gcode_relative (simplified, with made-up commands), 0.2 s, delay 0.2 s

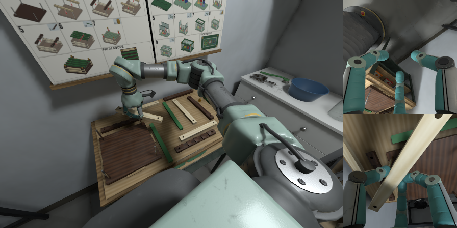R 535 -146 272, 3 -3 -100, -64 77 -4, 19, tips 0 -28 146, 7 10 141, -7 10 141. L 301 403 297, 0 0 -100, 29 96 0, 49, tips 0 33 147, 28 -17 146, -28 -16 147. Base. Head -34 46. Camera 92 -44 716, 57 -40 -72, -57 -82 0

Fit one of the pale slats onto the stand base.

T1 G91 G1 X8.6 Y25.9 Z0.5 A-0.1 B-0.5 C12.2 S4.3
T1 M100 (index) 1.1 -0.1 0.1
T1 M100 (middle) -1.2 -0.2 0.2
T2 G91 G1 X0.0 Y0.0 Z0.0 A0.0 B0.0 C0.0 S49.2
